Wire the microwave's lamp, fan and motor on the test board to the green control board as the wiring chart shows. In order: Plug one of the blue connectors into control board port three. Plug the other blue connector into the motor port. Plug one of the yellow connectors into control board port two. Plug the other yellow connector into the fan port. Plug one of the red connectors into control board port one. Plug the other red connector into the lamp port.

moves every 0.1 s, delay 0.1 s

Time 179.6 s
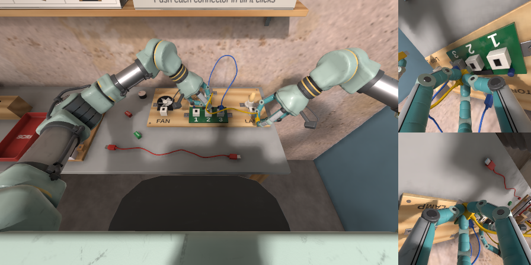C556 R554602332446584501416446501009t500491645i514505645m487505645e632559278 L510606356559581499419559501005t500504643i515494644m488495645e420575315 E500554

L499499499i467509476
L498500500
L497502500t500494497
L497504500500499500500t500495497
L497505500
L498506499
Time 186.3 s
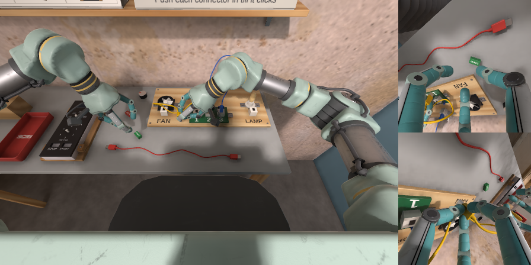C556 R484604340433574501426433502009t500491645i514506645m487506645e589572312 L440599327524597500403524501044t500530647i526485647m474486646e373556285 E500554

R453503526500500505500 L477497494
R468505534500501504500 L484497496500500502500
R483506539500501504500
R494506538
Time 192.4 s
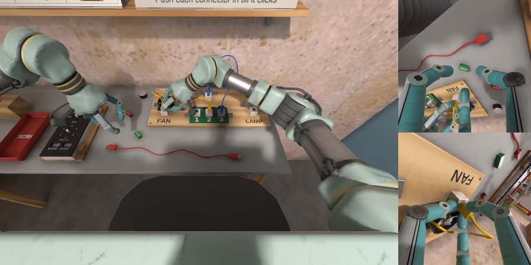C556 R468612360428570501430428502018t500476645i514503644m487502645e567577316 L432598326521598500402521501044t500530647i526485647m474486646e369554279 E500554

R502499499t500494501i518516502m481517501
Rt500498500i507506500m493507500
Rt500501500i499499500m501500500
Ri496497500m504497500
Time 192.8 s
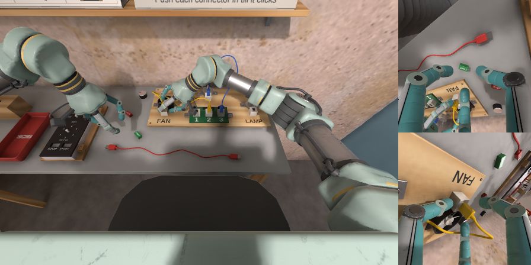C556 R468612360428570501430428502051t500469647i530519647m470518646e566577316 L432598326521598500402521501044t500530647i526485647m474486646e369554279 E500554

Ri497497500
Rm502498500
Ri499499500
hold
R504497498
R508495498500500501500
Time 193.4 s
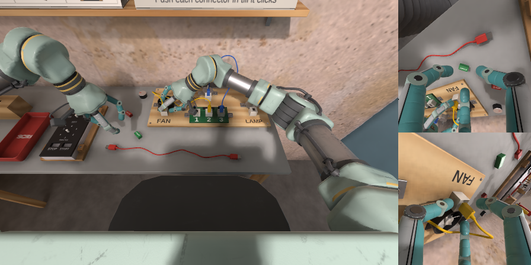C556 R468612360428570501430428502043t500470647i526515646m474515646e566577316 L432598326521598500402521501044t500530647i526485647m474486646e369554279 E500554

R513490495
R517483490500500502500
R519478482500500499500
R518476471500500494500
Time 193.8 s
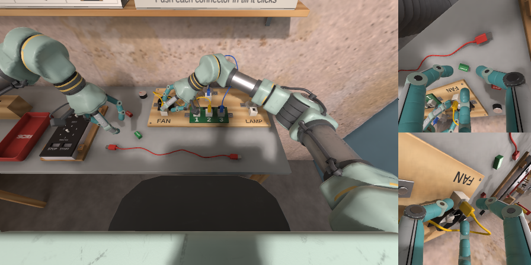C556 R471610359428569501431428502043t500470647i526515646m474515646e570576316 L432598326521598500402521501044t500530647i526485647m474486646e369554279 E500554

R514478462500500487500
R510483456500499481500
R508489455500499477500 L500499498500500501500
R509494457500499475500 L499500499500500503500
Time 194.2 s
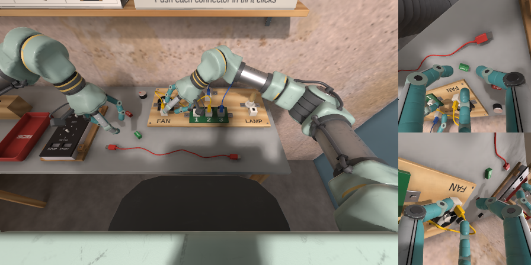C556 R476603349435576501424435502043t500470647i526515646m474515646e576569317 L432598326521598500402521501044t500530647i526485647m474486646e369554279 E500554

R515498462500500474500 L497502499500501507500
R523500468500501474500 L496504499501501511500
R530502473499502473500 L494505499501502515500
R535503477499502473500 L492506498501501518500
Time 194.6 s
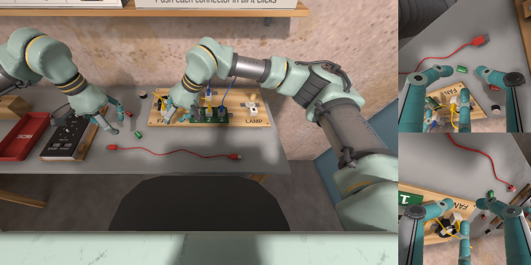C556 R480603336458591501409458502043t500470647i526515646m474515646e573557320 L431599326516599500401516502044t500530647i526485647m474486646e370553281 E500554

R537504478499502473500e486463503 L491507498501502520500
R537504479499501473500e485466502 L490508498501502521500
R538504479499501473500e484468501 L490508498501502521500
R538506480499502473500e484471500 L490509498501502521500
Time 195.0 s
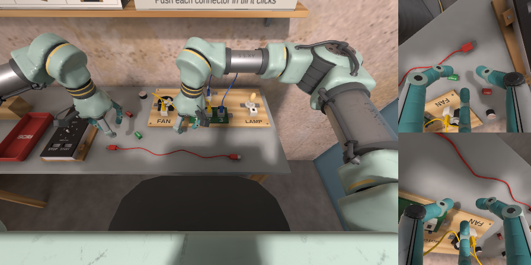C556 R490605330482598500402482504043t500470647i526515646m474515646e569546321 L428602326499600501400499503044t500530647i526485647m474486646e373550285 E500555

R538506480498502474500 L490509498501502520500
R538505480498502474500 L491508499501502520500
R538505479499502474500 L491509498501502520500e519485521
R538506479499502473500 L491509498501501521500e522481523
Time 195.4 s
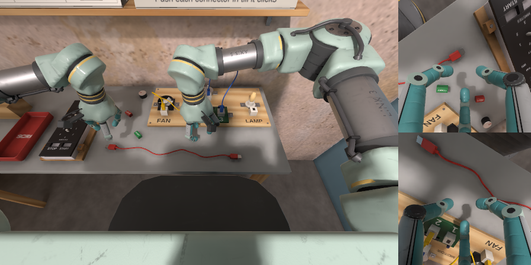C556 R504607323514599498401514506043t500470647i526515646m474515646e565536321 L424605326474597502404474506044t500530647i526485647m474486646e377547291 E500554

R537508479499502474500 L495510496501501520500e524480524
R536512479499502475500 L501513492501501519500e531484528
R535515478499502477500 L510516488501502517500e536488531
R533518477499501480500 L518519483501502516500e543491535
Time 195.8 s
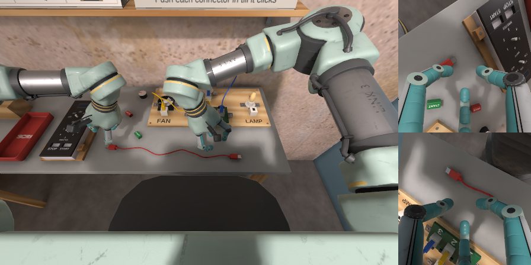C556 R516609317541591496409541507043t500470647i526515646m474515646e558532321 L421609325454589504412454507044t500530647i526485647m474486646e384541298 E500554

R528519479499501483500 L522519482501502513500e543497533
R522516483499501488500 L520516484501501510500e538502527
R515511488500500492500 L515510488
L508505493500500503500
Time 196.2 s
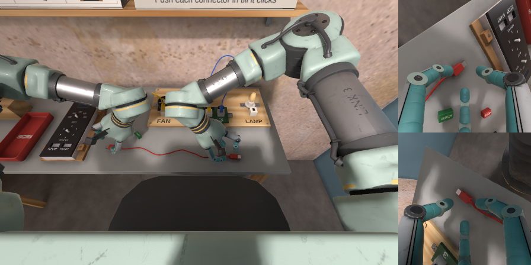C556 R525615310558581495419558508043t500470647i526515646m474515646e553535321 L426615320441580506420441508044t500530647i526485647m474486646e397539308 E500554

R503501496500500498500
hold
hold
hold
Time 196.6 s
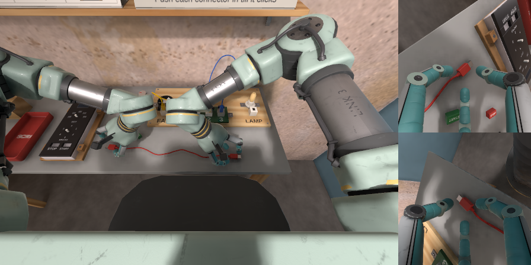C556 R527616309561579494422562508043t500470647i526515646m474515646e552536321 L428616319439579506421439508044t500530647i526485647m474486646e400540310 E500554

R505503499t500504500i497498500m503498500 L497502499t500495500i496502500m503501501
R509506499t500505500i496498500 L492506500t500494500m504502501
R512511499t500505500i496498500m503498500 L488511500t500494500i496502500m504502500
R513513499t500505500i496498500m504498500 L487514500t500494500i496503500m505503500
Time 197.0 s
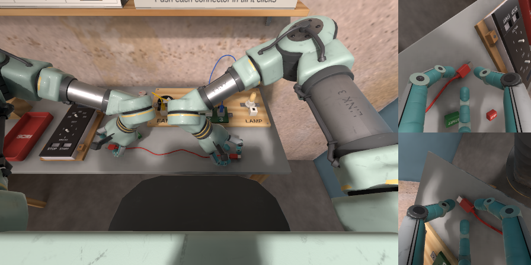C556 R529618309561579494422562508037t500474647i523513646m477513646e553537321 L426617319439579506421439508036t500525647i523487647m477487647e399540310 E500554

R510512499t500505500i496498500 L491512500t500494500i496503500m505503500
R507508499t500505500i496498500m504498500 L495509499t500494500i496503500m505503500
R503505499t500505500i496498500m503498500 Lt500494500i495502500m505503500
Rt500505500i496499501m503499501 L500502499t500494500i496502500m505502500
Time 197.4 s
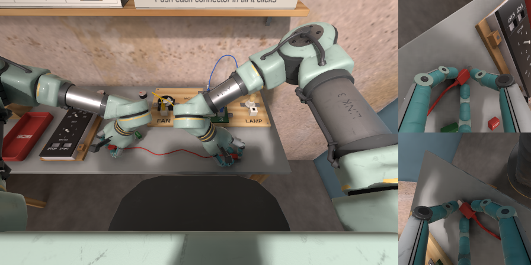C556 R531621309561579494422562508025t500480647i518510646m481510646e555540322 L423621319439579506421439508023t500518647i518491646m483491647e397543308 E500554

Rt500505500i497499501m503499501 L500501499t500494499i496501500m505501500
Rt500505500i497500501m503500501 Lt500494500i496501501m505501500
Rt500505500i496499501m504500501 Lt500495500i500498500m500498500
R502501499t500505500i500502501m500502501 Lt500497500
